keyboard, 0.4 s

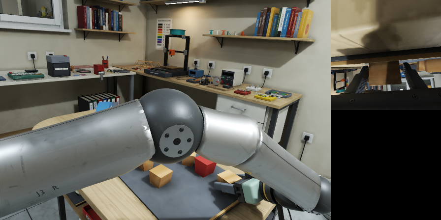R 202 380 524, -51 45 73, -82 0 -57, 66. Base. Camera 406, 2 32 95, 100 -6 0

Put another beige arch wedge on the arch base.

> x57
